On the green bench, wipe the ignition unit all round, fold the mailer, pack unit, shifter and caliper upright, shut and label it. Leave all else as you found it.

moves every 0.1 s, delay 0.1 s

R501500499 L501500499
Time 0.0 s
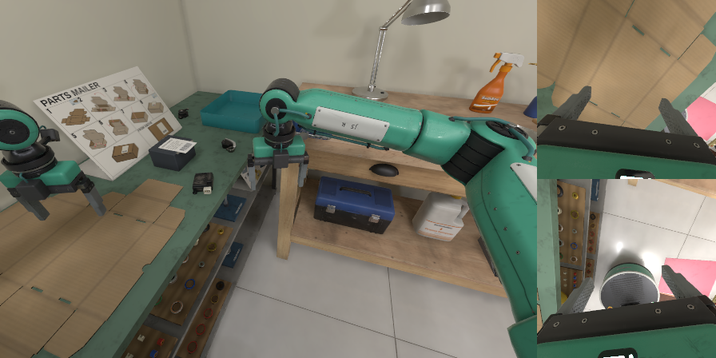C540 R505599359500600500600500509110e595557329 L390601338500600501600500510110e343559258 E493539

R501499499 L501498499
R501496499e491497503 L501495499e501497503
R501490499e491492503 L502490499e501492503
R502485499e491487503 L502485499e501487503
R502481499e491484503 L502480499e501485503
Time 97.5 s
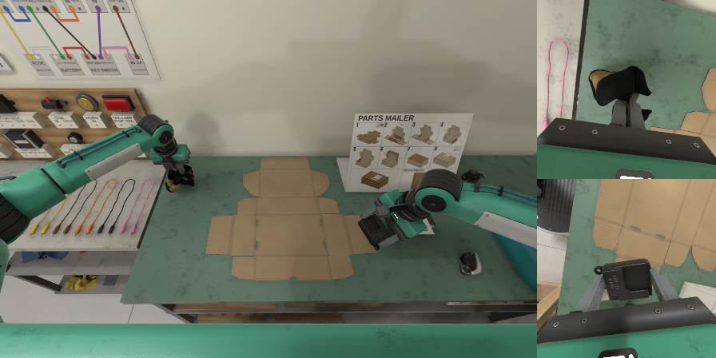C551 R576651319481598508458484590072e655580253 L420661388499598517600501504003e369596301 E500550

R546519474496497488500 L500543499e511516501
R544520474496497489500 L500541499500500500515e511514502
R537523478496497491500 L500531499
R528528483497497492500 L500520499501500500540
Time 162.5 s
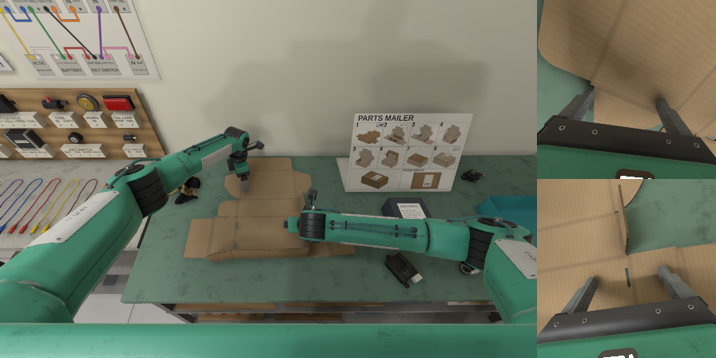C550 R527685348500587550600500499100e614615295 L472685400501600497531497405100e427603324 E500550

L500484495500501500500
L500473491500502500500
L499466485499503500500
L499464479498505499500
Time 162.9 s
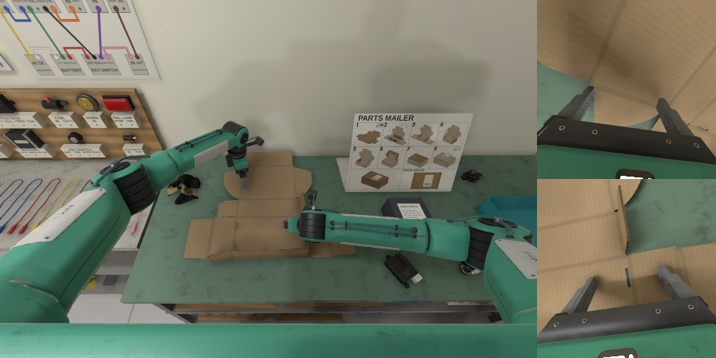C550 R527685348500587550600500500100e614615294 L471675397500600498529498404101e418600325 E500550

L499466472498507499500
L499471467498508498500e468491495
L501479465499509492500
L503486465499509485483
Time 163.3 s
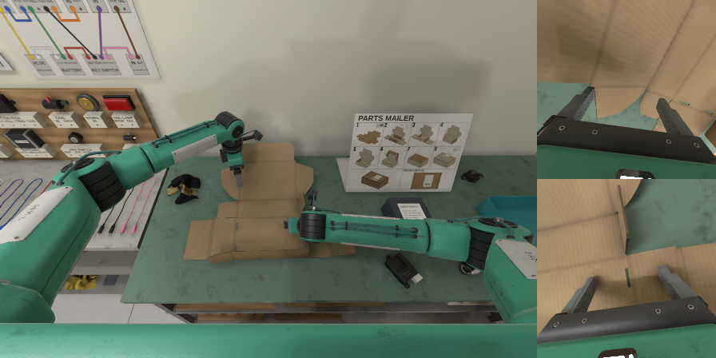C550 R527685348500587550600500500100e614615295 L470661387505600500519499402101e402596322 E500550

L504494467500509479500
L505499472500509475462
L504501481500509473500
L503503487500508474462
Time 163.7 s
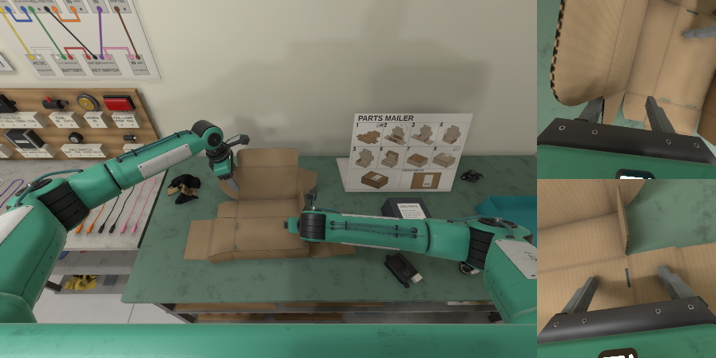C550 R527685348500587550600500500100e614615295 L471659375542591499504497400038e386603311 E500550

L502504493500506479500
L502504499500504486485
L502503503500502493500
L502503506499501497487
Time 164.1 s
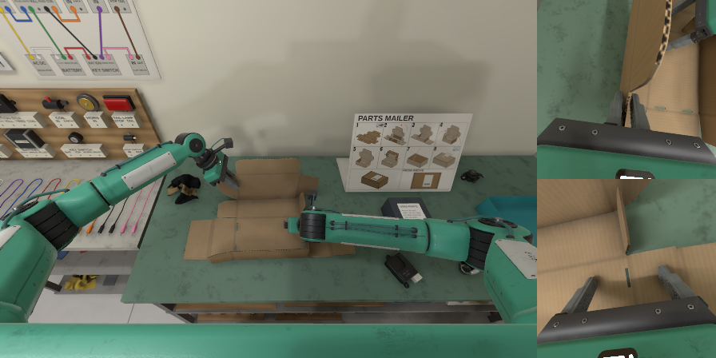C550 R527685348500587550600500500100e615615295 L472660375556583497499497400013e383609305 E500550

L501502507
L501502505
L501501503
L501500502500500500500
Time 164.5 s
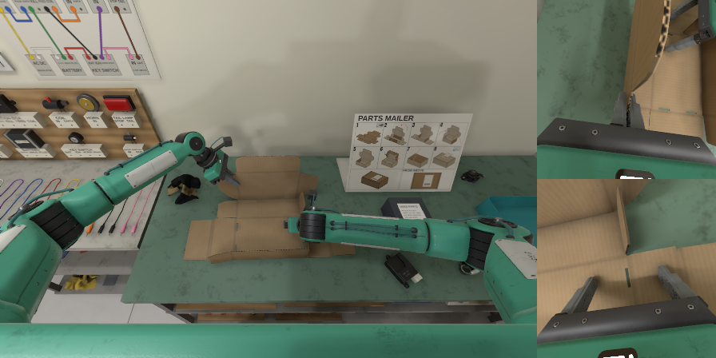C550 R527685348500587550600500500100e614615295 L472661377557582496498496400002e385609306 E500550

hold
hold
L501494499
L501482498500500500500
L501474494498500500500
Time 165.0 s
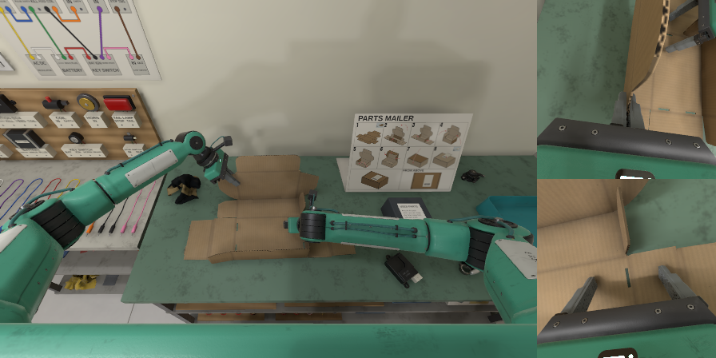C550 R528685348500587550600500500100e614615295 L472659377557582496499496400002e384608306 E500550

L501473490
L501480486499501500500
L500486482
L500492478
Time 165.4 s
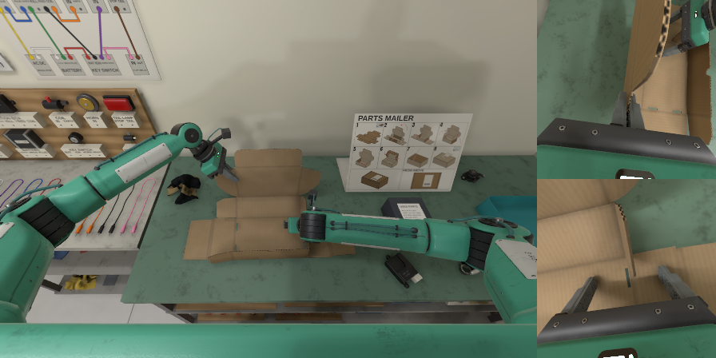C550 R527685348500587550600501500100e614615295 L472650373557582495499494400002e379605305 E500550

L500496474
L500499470496501500500
L499501467
L499504471
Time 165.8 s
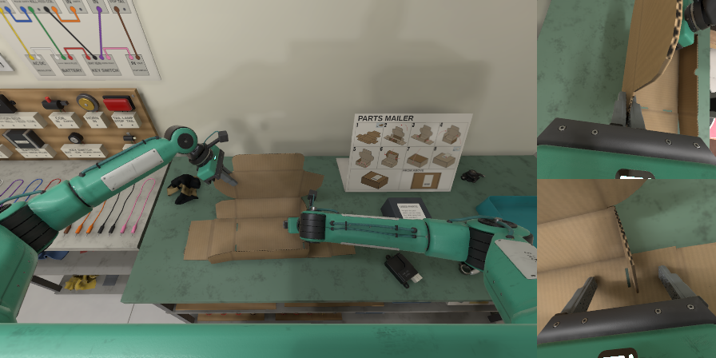C550 R527685348500587550600500500100e614615295 L472646364557582499500499400004e373605300 E500550

L499508482
hold
L498512494
hold
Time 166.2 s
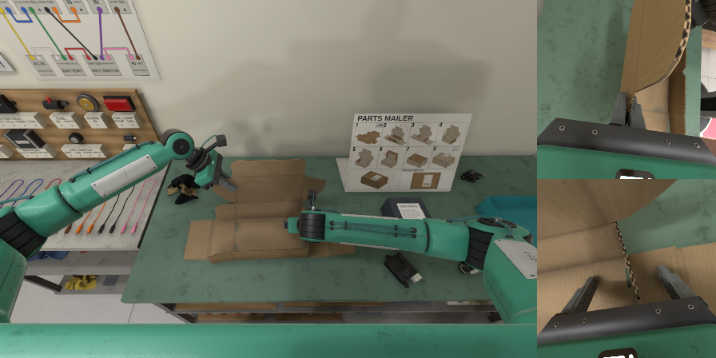C550 R527685349500587550600500500100e614615295 L472644360557582498499499400004e372604299 E500550

hold
hold
hold
hold
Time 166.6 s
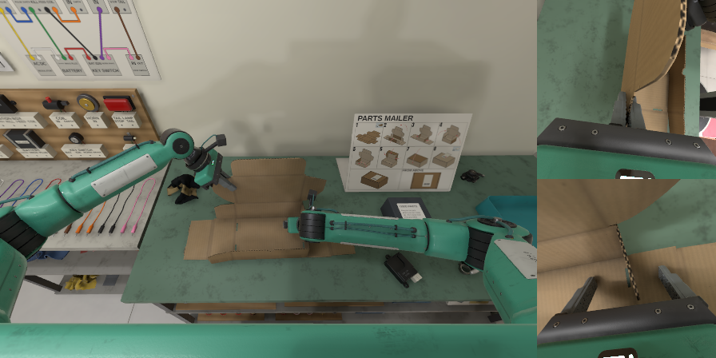C550 R527685349500587550600500500100e614615295 L472644360557582498499498400004e372604299 E500550

hold
L498513494
L498512493
L497511492494500501500
L497511491
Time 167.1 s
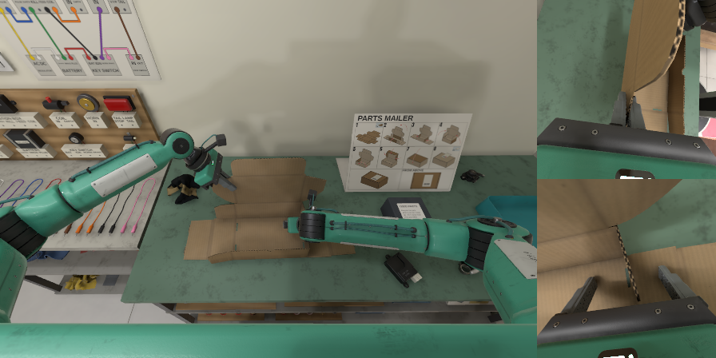C550 R527685349500587550600500500100e614615295 L472644359557582498499498400003e371604299 E500550

L496511492494499501500
L496511492
L495511493496499501500
hold
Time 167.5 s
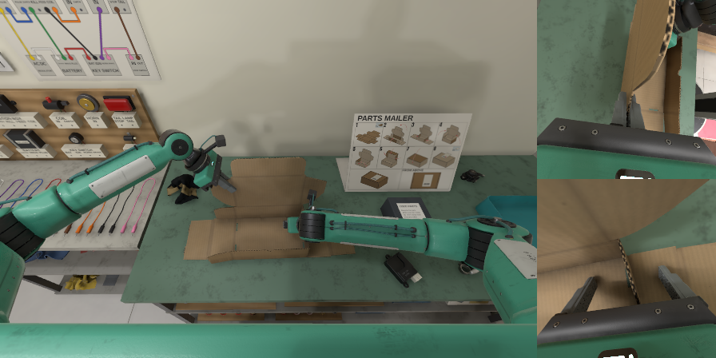C550 R527685349500587550600500500100e614615295 L472644357558582497501496400002e370604298 E500550

hold
R501514499504502500500
R501511500505501500500
R501508500506501500500
